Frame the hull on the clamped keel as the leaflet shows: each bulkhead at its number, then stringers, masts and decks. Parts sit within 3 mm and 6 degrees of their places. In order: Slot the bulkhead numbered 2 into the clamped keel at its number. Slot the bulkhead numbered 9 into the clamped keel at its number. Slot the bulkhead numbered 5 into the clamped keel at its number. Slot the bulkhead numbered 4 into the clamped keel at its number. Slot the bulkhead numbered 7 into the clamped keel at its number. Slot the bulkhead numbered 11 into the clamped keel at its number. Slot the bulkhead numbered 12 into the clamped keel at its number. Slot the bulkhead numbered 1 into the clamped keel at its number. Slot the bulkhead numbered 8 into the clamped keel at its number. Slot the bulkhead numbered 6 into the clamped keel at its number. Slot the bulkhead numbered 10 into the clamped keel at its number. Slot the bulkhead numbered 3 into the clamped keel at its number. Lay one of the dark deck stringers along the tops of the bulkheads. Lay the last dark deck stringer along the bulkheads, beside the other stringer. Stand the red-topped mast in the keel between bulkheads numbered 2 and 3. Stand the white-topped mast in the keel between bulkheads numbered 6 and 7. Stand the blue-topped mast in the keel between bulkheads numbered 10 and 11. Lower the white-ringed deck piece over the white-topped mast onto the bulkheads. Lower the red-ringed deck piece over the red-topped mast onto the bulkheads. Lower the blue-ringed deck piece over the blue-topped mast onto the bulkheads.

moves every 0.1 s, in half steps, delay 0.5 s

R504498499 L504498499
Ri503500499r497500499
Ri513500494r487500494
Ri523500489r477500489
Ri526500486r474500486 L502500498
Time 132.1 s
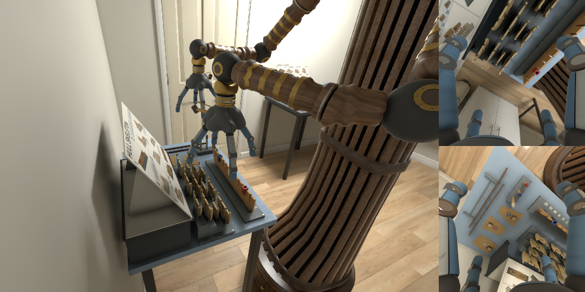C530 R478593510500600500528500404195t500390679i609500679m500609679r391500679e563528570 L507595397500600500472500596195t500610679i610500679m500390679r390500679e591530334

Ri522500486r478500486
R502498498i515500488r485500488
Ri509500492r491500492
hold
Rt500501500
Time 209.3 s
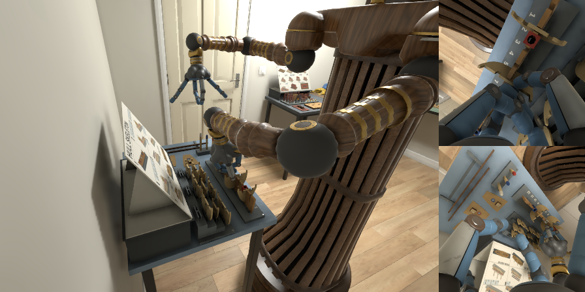C530 R479584511512596473538471412026t500477679i646500658m500523679r357500660e546522601 L520640430530595508513505401000t500517670i475500613m494499672r515500651e546550333

Lm508490507
L504500499t500510502m510488507
Lt500501499m504496502
Lt500495497m503498500
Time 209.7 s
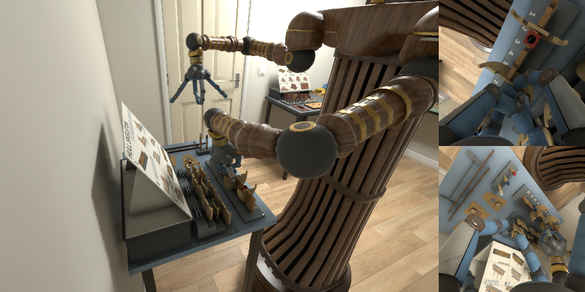C530 R479584511512596473538471412026t500477679i646500658m500523679r357500660e546522601 L520640430529595508513505401000t500517670i475500613m494499673r515500651e546550333

Lt500493496m502500499
Lt500494496m501501498
Lm501502498
Lm501502498
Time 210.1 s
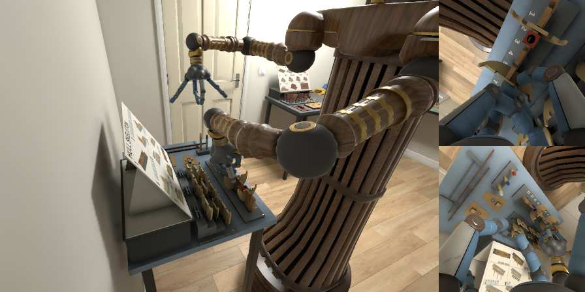C530 R479584511512596473538471412026t500477679i646500658m500523679r357500660e546522601 L520640430529595508513505401016t500527671i475500613m500492678r515500651e546550333

Lm501502500
Lm501501501
Lm501502501
L502496498t500500501m501500502e496492503
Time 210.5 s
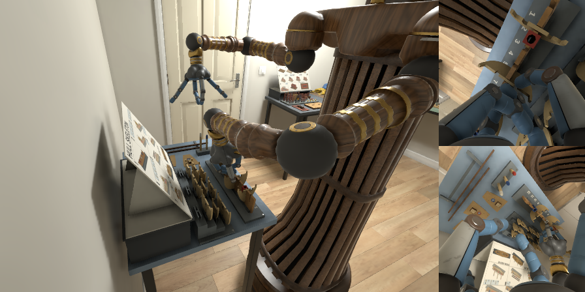C530 R479584511512596473538471412026t500477679i646500658m500523679r357500660e546522601 L520640430529595508513505401006t500519666i475500613m499493676r515500651e546550333

L502484498m501498502
L504472499m501497501
L504464499t500500501m500497500
L504456497t500501501m500495500
L505440493t500500501m500499499e497468494
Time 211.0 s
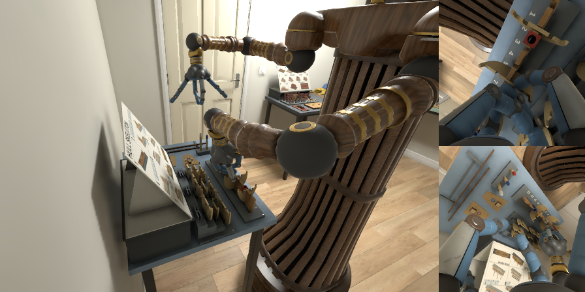C530 R479584511512596473538471412026t500477679i646500658m500523679r357500660e546522601 L520640430529595508513505401004t500519666i475500613m499495677r515500651e546550333

L506424489e500458488
L509412482t500499501m500502500e503452483
L512408474500502498500t500499501e510452474
L515414457500508500500t500500502e517454469
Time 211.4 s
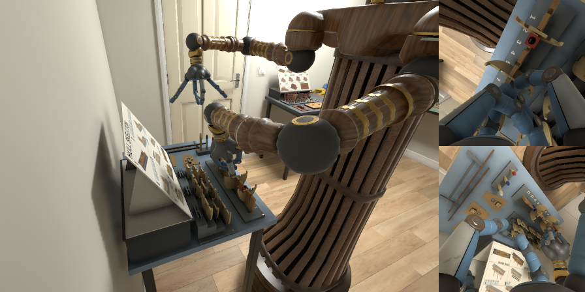C530 R479584511512596473538471412026t500477679i646500658m500523679r357500660e546522601 L520632430529595508513505401008t500519668i475500613m500492678r515500651e546546332

L516424438500512502500t500500501e530456452
L516442418503516504500t500499498e543464442
L520458403501520504500t500500498e554476434
L521466397501522506500e561478431
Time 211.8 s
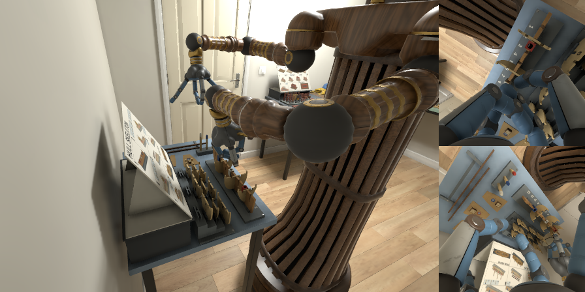C530 R479584511512596473538471412026t500477679i646500658m500523679r357500660e546522601 L522614426529595508513505401007t500519669i475500613m499492677r515500651e547535327

L523474395501522506500t500499498e566484434
L521472395501522506500e569482440
L521474395501522506500t500498498e575480441
L521474395499522506500t500498498
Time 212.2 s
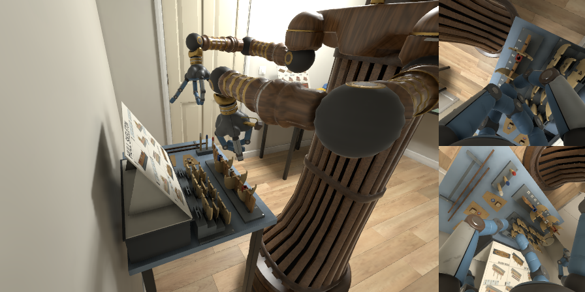C530 R479584511512596473538471412026t500477679i646500658m500523679r357500660e546522601 L525601409526596506501506400006t500518668i475500613m499493677r515500651e557527314

L521472395499524506500
L521472395499524508500e581484454
L521474397501522508500e588486455
L521472395501522506500e587486461
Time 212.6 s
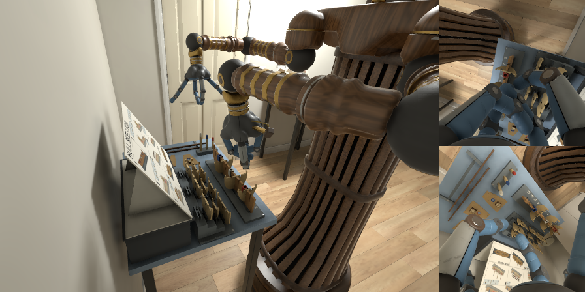C530 R479584511512596473538471412026t500477679i646500658m500523679r357500660e546522602 L528595386522598504484507402005t500517666i475500613m499493677r515500651e574523298

L521474395499522506500t500501500
L519474395499522508500t500501501
L521474397499522508500e587496475
L523472397499522508500e582492482
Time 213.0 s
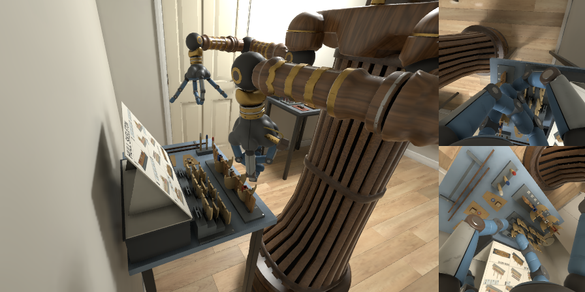C530 R479584511512596473538471412026t500477679i646500658m500523679r357500660e546522601 L532589363516599501466507406003t500515665i475500613m499493677r515500651e593520287

L521472395499522506500t500500501e579498485
L521474395501522506500e573498490
L521474395501522508500t500501501e570500494
L519474399499520508500t500501501e566504495
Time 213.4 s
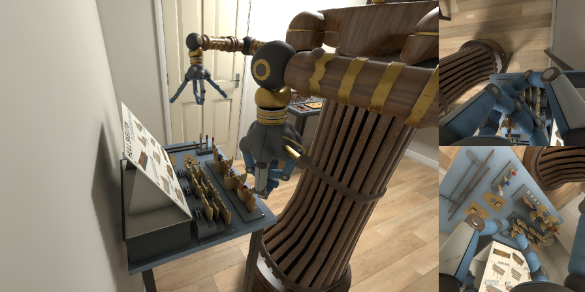C530 R479584511512596473538471412026t500477679i646500658m500523679r357500660e546522602 L535584340510599500450505413004t500516666i475500613m499493677r515500651e614519280

L519476408499518508500t500501502e556504496
L514482429499516506500t500501502e538496500
L510490454499510504500t500501502e520504501
L506492477498504500500t500501502e504502501
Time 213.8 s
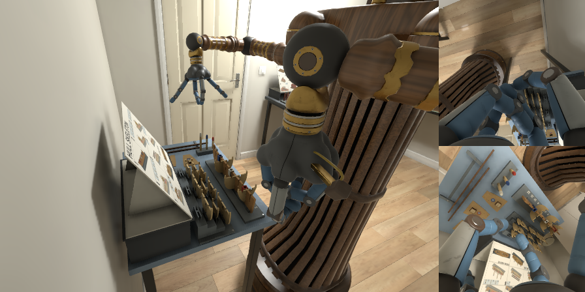C530 R479584511511596473538471412026t500477679i646500658m500523679r357500660e546522601 L539578317505600500436503423004t500516667i475500613m499493677r515500651e632519277

Lt500500501
Lt500499498
Lt500500499
Lt500501499
